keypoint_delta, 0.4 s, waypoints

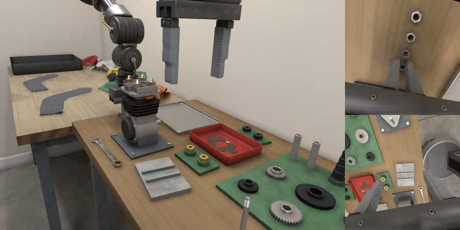R 37 73 357, 0 100 0, -84 0 -54, 76. L -137 324 752, 0 100 1, 83 0 55, 12. Base. Camera 339, 1 37 93, 100 -3 0

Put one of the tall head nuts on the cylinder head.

R500500500500500500500500500 L500342500490500494514500503 B500500500
